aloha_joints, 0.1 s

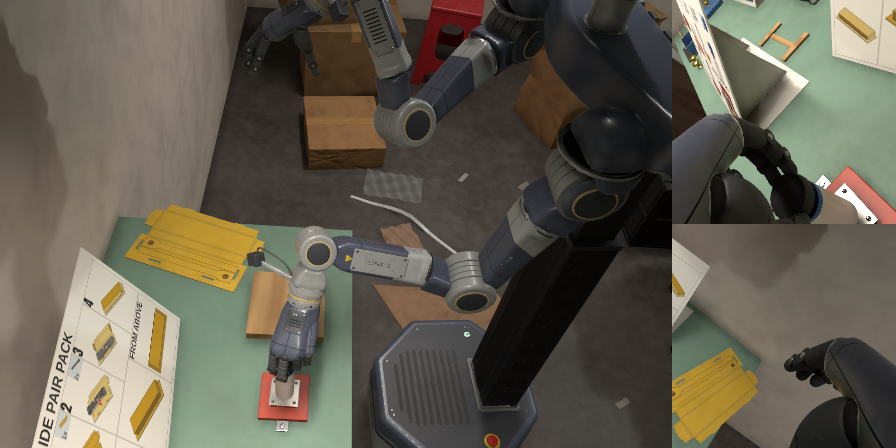R joints -34 75 27 91 -41 -116 -17, 541 -117 519, 0 0 -100, 100 0 0, 96, tips 15 -12 123, 21 106 124, 4 106 125, -13 107 122, -28 104 102. L joints -4 27 2 77 -36 -91 69, 538 289 161, 0 -1 -100, -33 -94 1, 30, tips 16 -23 124, 23 -69 125, 5 -68 124, -10 -41 61, -21 -40 55. Torso joints 739. Base. Camera 546 842 1173, -9 -66 -75, -100 6 7
[-0.074, 0.464, 0.028, 1.335, -0.621, -1.582, 1.205, 0.31, 0.016, -0.023, 0.124, 0.023, -0.069, 0.125, 0.005, -0.068, 0.124, -0.010, -0.041, 0.061, -0.021, -0.040, 0.055, -0.594, 1.305, 0.474, 1.595, -0.716, -2.016, -0.294, 1.00, 0.015, -0.012, 0.123, 0.021, 0.106, 0.124, 0.004, 0.106, 0.125, -0.013, 0.107, 0.122, -0.028, 0.104, 0.102, 0.739, 0.000, 0.000, 0.000]

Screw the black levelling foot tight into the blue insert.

[0.026, 0.340, 0.006, 1.500, -0.426, -1.355, 0.728, 0.16, 0.016, -0.043, 0.119, 0.022, -0.058, 0.122, 0.006, -0.061, 0.122, -0.010, -0.041, 0.058, -0.021, -0.040, 0.054, -0.593, 1.304, 0.475, 1.593, -0.715, -2.014, -0.293, 1.00, 0.015, -0.012, 0.123, 0.021, 0.106, 0.124, 0.004, 0.106, 0.125, -0.013, 0.107, 0.122, -0.028, 0.104, 0.102, 0.739, 0.000, 0.000, 0.000]
